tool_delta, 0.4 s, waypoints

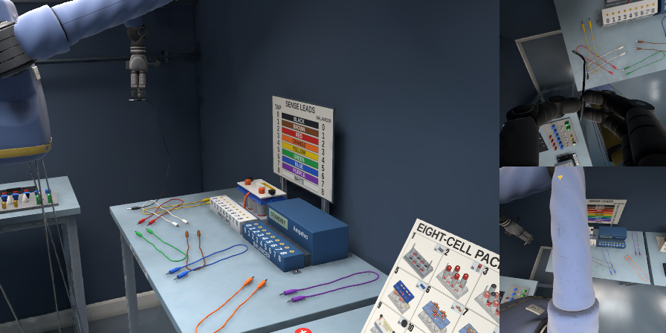R -446 256 2088, -2 99 -11, 13 -10 -99, 3, tips 0 -14 159, 15 10 160, -15 12 161. Base. Camera 690, -1 25 97, 100 2 0

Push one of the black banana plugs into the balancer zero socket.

R536507406499500500497t500514491i500489493m500488493 B500500500
